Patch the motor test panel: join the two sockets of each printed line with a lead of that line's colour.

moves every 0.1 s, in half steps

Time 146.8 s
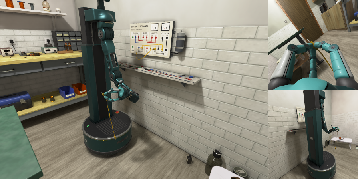C522 R449598470406494467480588543006t500491649i511506651m489507651e458582535

hold
B500500498
B500500498
B500500495
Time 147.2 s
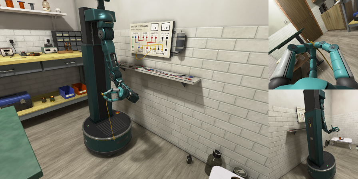C522 R448598470406494467480588543006t500491649i511506651m489507651e458582535

B500500492
B500500489
B500500487
B500500486
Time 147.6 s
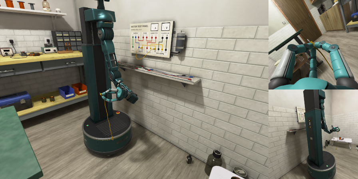C522 R445598469405494470481588543006t500491649i511506651m489507651e457582534

B500500485
B500500484
B500500483
B500500483
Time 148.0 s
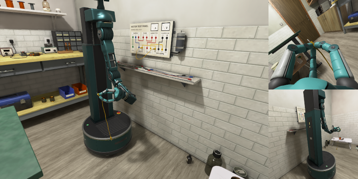C522 R440598468403494475484588544006t500491649i511506651m489507651e456582532

B500500483
B500500484
B500500486
B500500488
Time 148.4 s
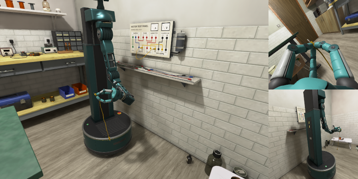C522 R436598468402494480486588545006t500491649i511506651m489507651e454582531

B500500490
B500500492
B500500494
hold
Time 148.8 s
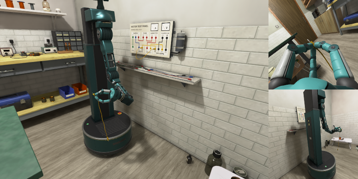C522 R434598468402494482487588545006t500491649i511506651m489507651e453582530

B500500498
B500500498
B500500495
B500500492
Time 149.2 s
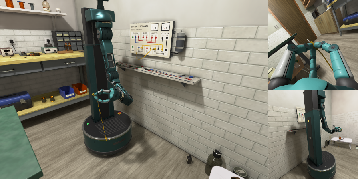C522 R433598468402494482487588545006t500491649i511506651m489507651e453582530

B500500489
B500500487
B500500485
B500500484
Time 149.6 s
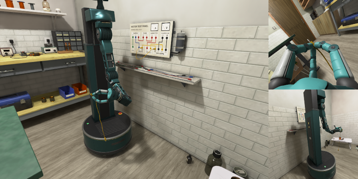C522 R428598468401494487489588546006t500491649i511506651m489507651e452582529

B500500483
B500500483
B500500483
B500500484
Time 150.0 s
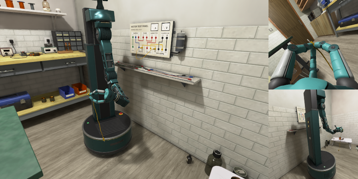C522 R424598468401494491491588546006t500491649i511506651m489507651e450582528

B500500485
B500500486
B500500488
B500500490
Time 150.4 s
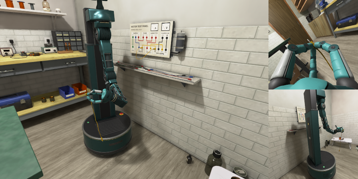C522 R420598468400494496493588547006t500491649i511506651m489507651e448582527

B500500492
B500500495
hold
B500500499
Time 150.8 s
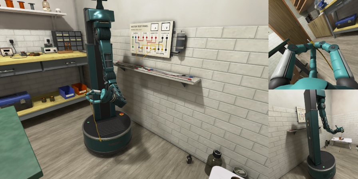C522 R418598468400494497494588547006t500491649i511506651m489507651e447582527

B500500497
B500500494
B500500491
B500500489
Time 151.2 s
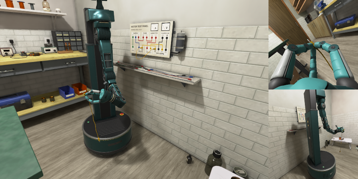C522 R417598468400494499495588547006t500491649i511506651m489507651e447582526

B500500487
B500500485
B500500483
B500500483
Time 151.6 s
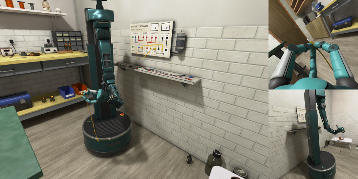C522 R412598469400494504497588547006t500491649i511506651m489507651e445582526

B500500483
B500500483
B500500484
B500500485
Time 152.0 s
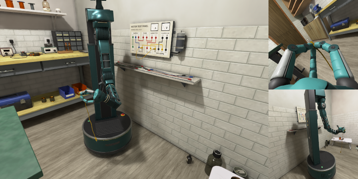C522 R407598470401494508499588547006t500491649i511506651m489507651e443582525

B500500486
B500500488
B500500491
B500500493
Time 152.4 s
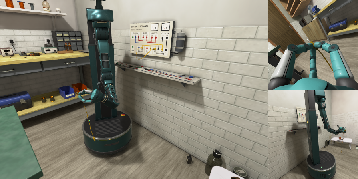C522 R405598470401494511500588547006t500491649i511506651m489507651e442582524

B500500495
hold
B500500498
B500500497
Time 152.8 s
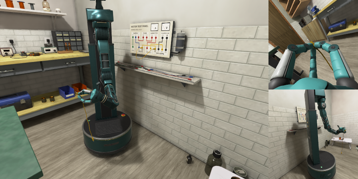C522 R403598471401494513501588547006t500491649i511506651m489507651e441582524

B500500494
B500500491
B500500488
B500500486
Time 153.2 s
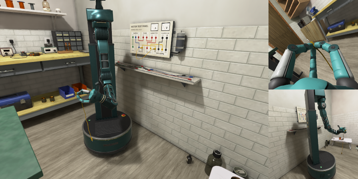C522 R401598471401494515502588547006t500491649i511506651m489507651e440582524

B500500485
B500500484
B500500483
B500500483
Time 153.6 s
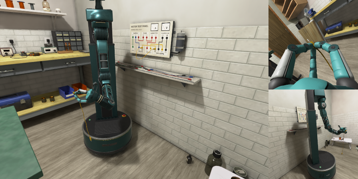C522 R396598473402494520505588547006t500491649i511506651m489507651e438582523

B500500483
B500500484
B500500485
B500500487
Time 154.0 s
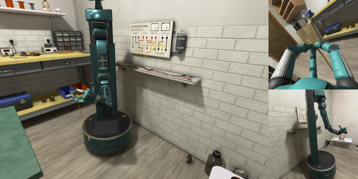C522 R392598474403494524507588547006t500491649i511506651m489507651e436582523

B500500489
B500500491
B500500493
hold
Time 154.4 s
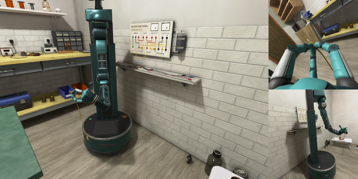C522 R390598475404494527508588547006t500491649i511506651m489507651e435582522

B500500498
B500500497
B500500493
B500500488
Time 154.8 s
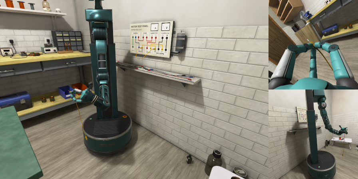C522 R389598475404494528508588546006t500491649i511506651m489507651e435582522

B500500484
B500500480
B500500478
R499500502 B500500475
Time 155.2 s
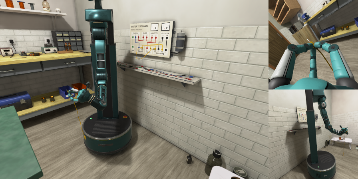C522 R383598478406494534511588546006t500491649i511506651m489507651e432582522

B500500474
B500500473
B500500473
B500500474
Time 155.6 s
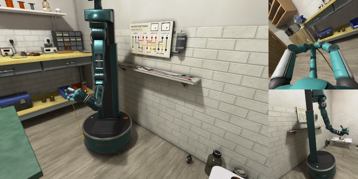C522 R376598482409494542515588545006t500491649i511506651m489507651e429582522

B500500475
B500500478
B500500481
B500500485
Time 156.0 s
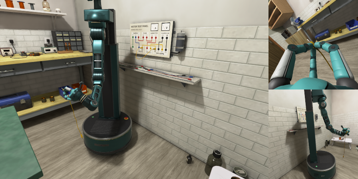C522 R371598485412494547518588544006t500491649i511506651m489507651e426582522

R501498498 B500500488
B500500493
B501500497
R500500500 B508500500
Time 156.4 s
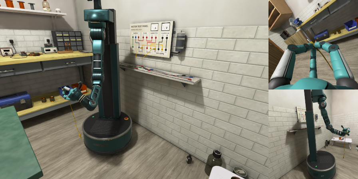C522 R369598486413494549519588543006t500491649i511506651m489507651e425582522

B520500501
B533500501
B544500501
B553500501
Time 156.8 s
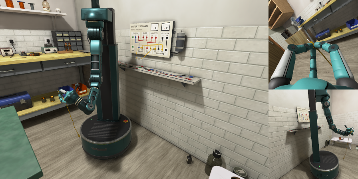C522 R369598474413494549519588543006t500491649i511506651m489507651e424582509

B560500501
B564500500
B565500500
B562500500
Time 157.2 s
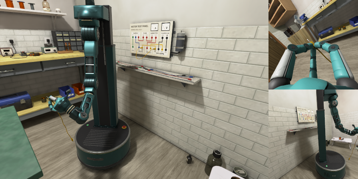C522 R366598444413494549519588543006t500491649i511506651m489507651e421582483

B556500501
B548500501
B538500501
B526500500
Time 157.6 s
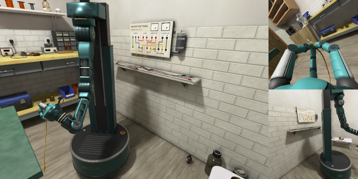C522 R365598424413494549519588544006t500491649i511506651m489507651e420582462

B513500500
B503500502
B499500506
B499500512
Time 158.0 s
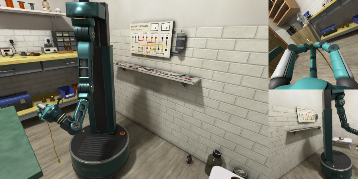C522 R365598422412494548518588543006t500491649i511506651m489507651e420582458

B500500518
B500500524
B500500529
B500500535
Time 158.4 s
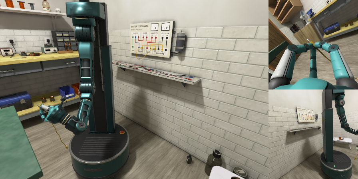C522 R371598418409494541515588545006t500491649i511506651m489507651e423582458

B500500540
R501500498 B500500545
B500500550
B500500554
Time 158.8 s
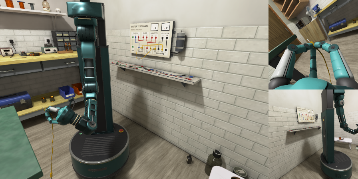C522 R384598412404494528508588546006t500491649i511506651m489507651e428582459

B500500559
B500500563
B500500567
B500500570
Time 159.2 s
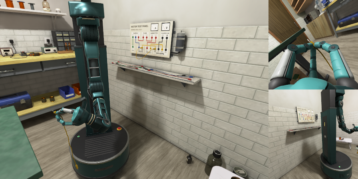C522 R402598406401494509499588547006t500491649i511506651m489507651e436582461

R502500501 B500500573
B500500577
B500500580
B500500582
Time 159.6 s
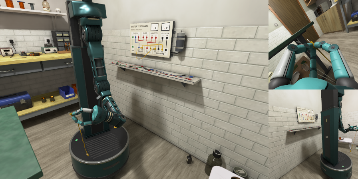C522 R424598404401494486488588546006t500491649i511506651m489507651e445582465

B500500583
B500500585
B500500586
B500500587
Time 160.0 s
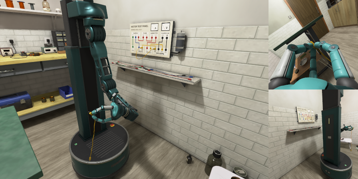C522 R449598408408494462477588541006t500491649i511506651m489507651e454582472

B500500588
B500500588
B500500588
B500500587
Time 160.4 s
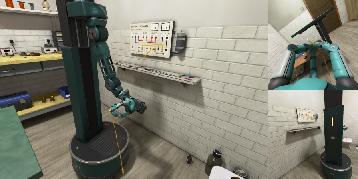C522 R469598417419494442469588535006t500491649i511506651m489507651e460582481

B500500586
B500500584
B500500582
B500500580
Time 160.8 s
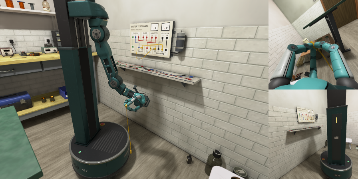C522 R489598431436494423461588526006t500491649i511506651m489507651e464582492

B500500578
B500500575
B500500571
B500500567
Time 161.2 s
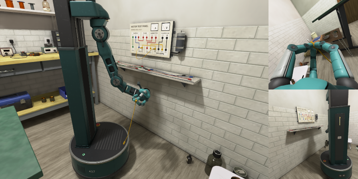C522 R504598450457494410455588516006t500491649i511506651m489507651e465582501

B500500563
B500500559
B500500555
B500500550
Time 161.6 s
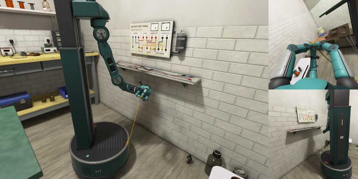C522 R511598464472494404454588509006t500491649i511506651m489507651e465582509

B500500545
R501500498 B500500540
B500500536
B500500530
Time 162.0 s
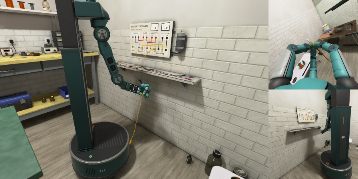C522 R515598475484494402453588503006t500491649i511506651m489507651e464582515

R498500499 B500500524
B500500518
B500500513
B500500507
